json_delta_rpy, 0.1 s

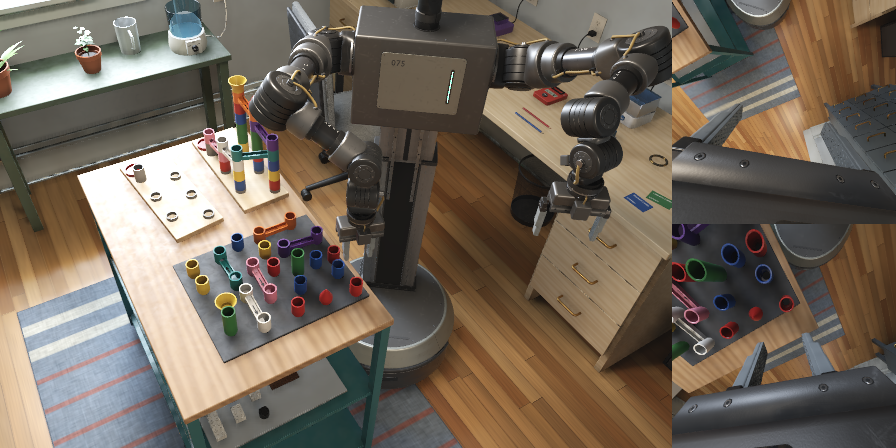R 471 -117 208, 0 0 -100, -34 94 0, 50. L 539 329 419, 1 0 -100, 0 100 0, 110. Base. Camera 1524 -93 1368, -70 -6 -71, -11 99 3

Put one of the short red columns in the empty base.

{"right": {"position": {"x": -6.6, "y": 1.0, "z": -21.9}, "rotation": {"roll": 0.1, "pitch": -0.2, "yaw": 1.3}}}
